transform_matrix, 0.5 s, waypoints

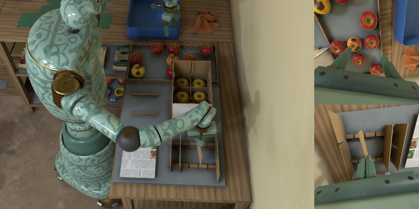R 591 -297 148, -1 1 -100, -99 -14 0, 2. L 452 346 205, 1 -1 -100, 39 92 -1, 76. Base. Camera 483 -1120 1454, -5 61 -79, 100 5 -2
right matrix: 0.142 -0.990 -0.005 0.591 -0.990 -0.142 0.006 -0.297 -0.007 0.004 -1.000 0.148; gripper: 0.002
left matrix: -0.919 0.395 0.007 0.452 0.395 0.919 -0.009 0.346 -0.010 -0.006 -1.000 0.205; gripper: 0.076
base: 0.000 0.000 0.000

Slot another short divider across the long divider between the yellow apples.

right matrix: 0.659 -0.752 -0.004 0.585 -0.752 -0.659 0.003 -0.230 -0.005 0.001 -1.000 0.269; gripper: 0.000
